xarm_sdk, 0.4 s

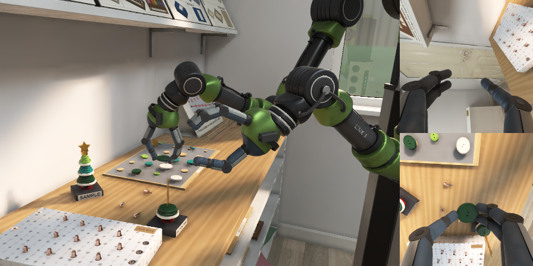R 607 5 946, 1 -1 -100, -98 18 -1, 31, tips 0 -23 145, 12 25 147, -12 24 146. L 507 337 1092, 96 26 -13, -13 -3 -99, 53, tips 0 35 145, 12 -35 146, -12 -35 146. Base. Camera 512 907 1265, -1 -96 -26, -100 0 4
right.set_servo_cartesian([607.2, 5.3, 946.4, -179.6, -0.2, -100.6])
right.set_gripper_position(210)
right.move_thumb(0.0, -23.3, 144.9)
right.move_index(11.5, 25.5, 146.7)
right.move_middle(-11.5, 24.4, 146.2)
left.set_servo_cartesian([506.7, 337.3, 1092.4, -97.5, 0.0, -74.9])
left.set_gripper_position(358)
left.move_thumb(0.0, 35.4, 145.3)
left.move_index(11.5, -34.7, 146.4)
left.move_middle(-11.5, -34.7, 146.4)
base.move(0.0, 0.0, 0.0)

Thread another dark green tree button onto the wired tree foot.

right.set_servo_cartesian([604.3, 117.8, 964.7, -179.8, 0.3, -93.4])
right.set_gripper_position(109)
right.move_thumb(0.0, -8.3, 139.9)
right.move_index(11.5, 11.0, 142.5)
right.move_middle(-11.5, 11.5, 142.2)
left.set_servo_cartesian([506.7, 337.6, 1092.3, -97.5, 0.1, -74.9])
left.set_gripper_position(359)
left.move_thumb(0.0, 35.8, 145.3)
left.move_index(11.5, -34.3, 146.2)
left.move_middle(-11.5, -34.3, 146.2)
base.move(0.1, -0.1, 0.0)
